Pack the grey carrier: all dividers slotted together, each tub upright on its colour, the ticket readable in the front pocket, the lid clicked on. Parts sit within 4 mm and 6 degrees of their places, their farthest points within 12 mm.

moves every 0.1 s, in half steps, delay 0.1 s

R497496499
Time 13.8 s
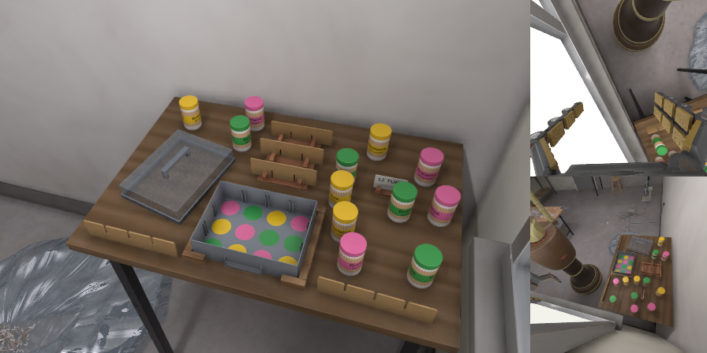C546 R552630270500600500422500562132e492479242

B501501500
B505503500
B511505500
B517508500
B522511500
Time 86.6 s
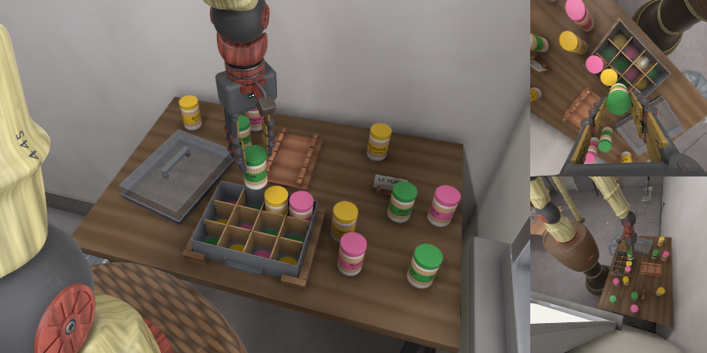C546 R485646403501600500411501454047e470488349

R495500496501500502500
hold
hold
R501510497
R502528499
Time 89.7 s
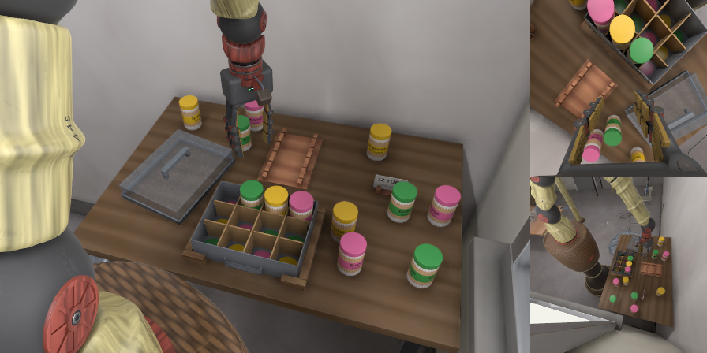C546 R484661433500600499411499454061e470508369

R501496612
R501496612
R501496612
R500496608
R501498600
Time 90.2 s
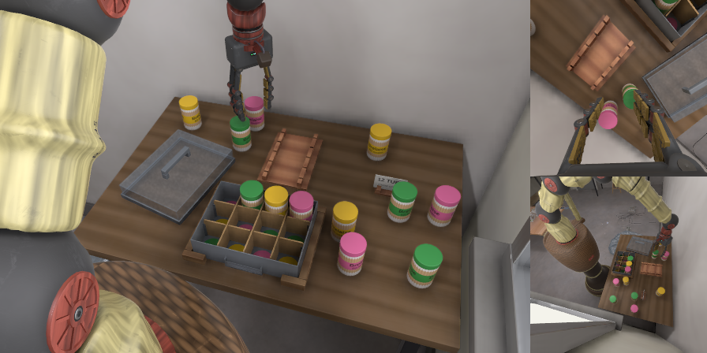C546 R484661464500600499411499454061e469524381

R500498577
R500500549
R501498521
R499496503
hold
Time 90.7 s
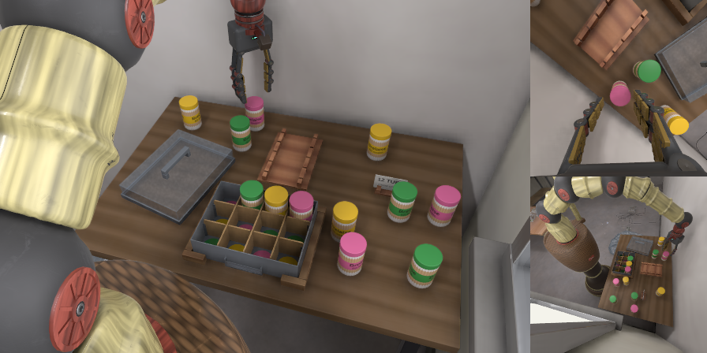C546 R485662479500600499411499454061e469539389

hold
R497510495
R496522493
R496532493
R500532496502500499484
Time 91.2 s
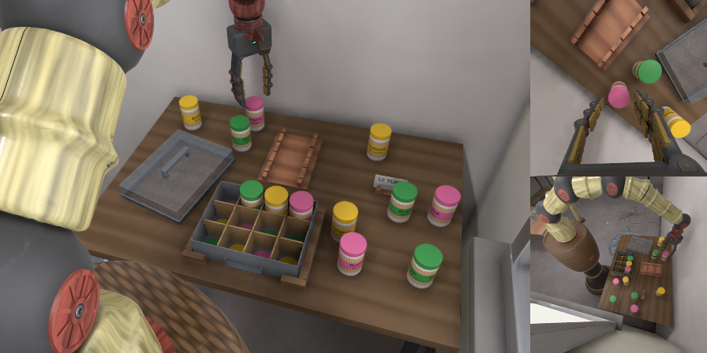C546 R484665479500600500411500454061e468540389

R500526496
R500516496
R500504496
hold
hold
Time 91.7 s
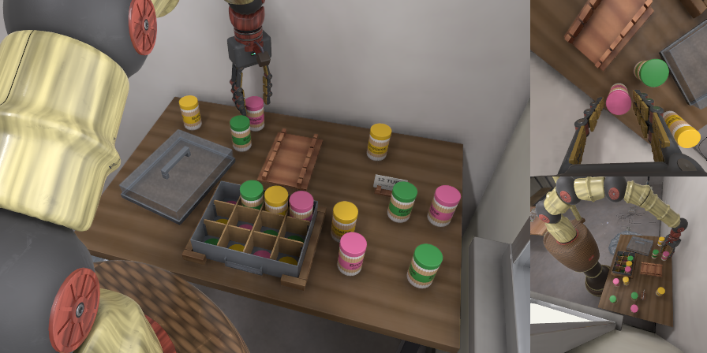C546 R484671478500600500411500454057e468544390

hold
hold
hold
R501480497
R501460497
R501432497
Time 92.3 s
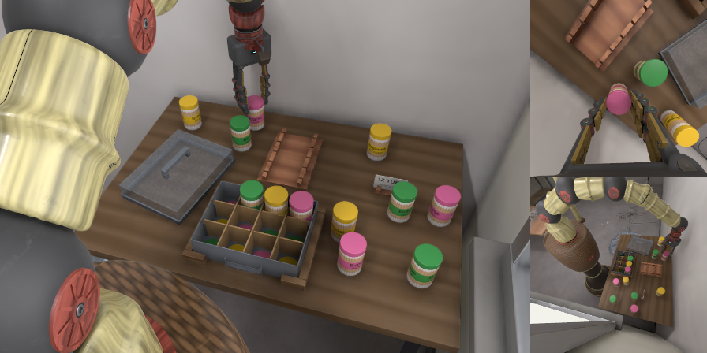C546 R484669479500600500411500454047e468544390

R499414491
R496404482
R494414464
R490440438
R487466414
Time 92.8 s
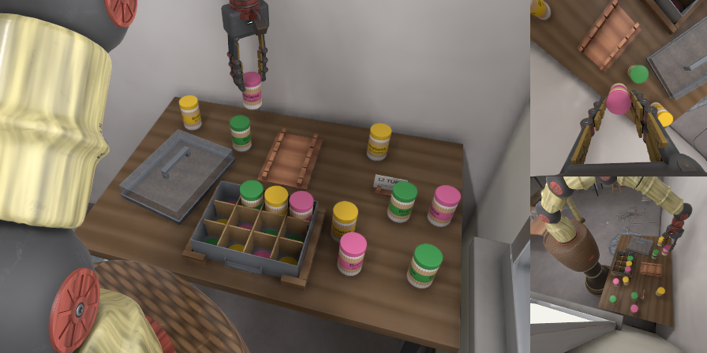C546 R483649474500600501411501454047e467526384

R482486398
R482492394
R482496394
R484496393
R484498393
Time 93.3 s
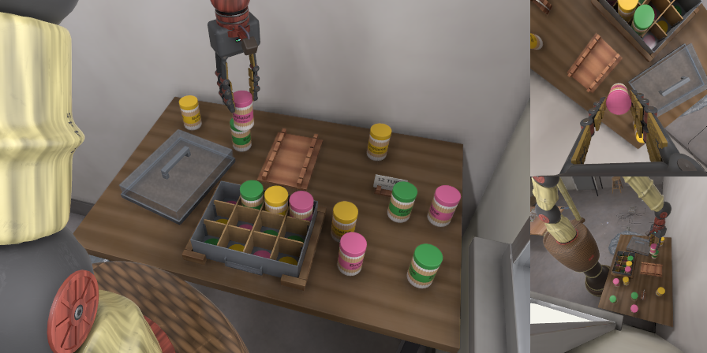C546 R478646448501600501411501454047e465507371

R484498393
R481496392
R482496394
R482496398
R485496406
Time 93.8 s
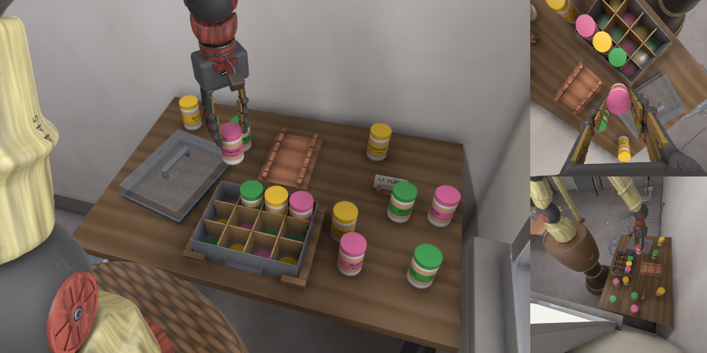C546 R473646420501600501411501454047e463494358

R488496427
R493498450
R497498476
hold
R501496497
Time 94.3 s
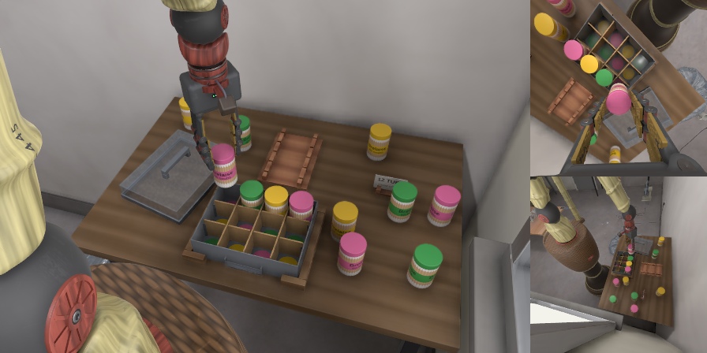C546 R471647406500600501411501454047e462489350

hold
R501498497
R501512497
R502528499
R502542499
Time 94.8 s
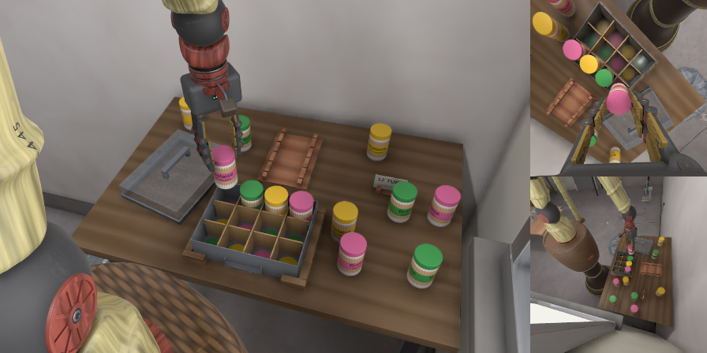C546 R471649406500600500411500454047e462489351

R502550499
R501554497
R500552496
R500548496
R499542498
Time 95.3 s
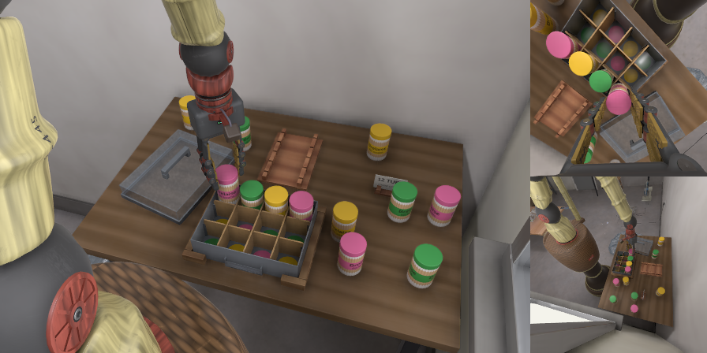C546 R471663407500600500411500454047e463499359

R499532498
R500522496500500500514
R501508497
hold
R501496497
